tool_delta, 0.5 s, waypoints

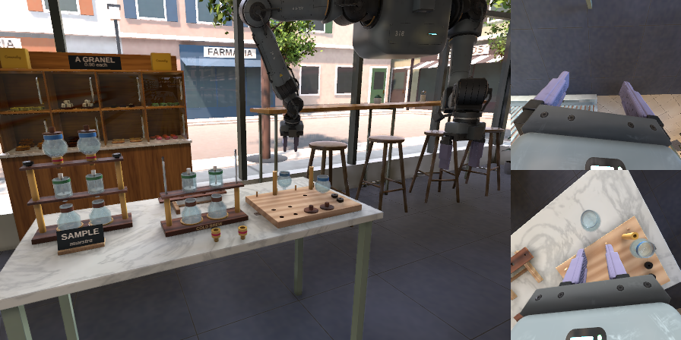R 149 238 1298, 0 94 35, 100 0 1, 36. L 601 214 865, 0 100 0, 98 0 21, 94. Base. Camera 1181, 0 25 97, 100 2 0

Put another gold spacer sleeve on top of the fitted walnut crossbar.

R503596546496508509500 L500500501 B500500500
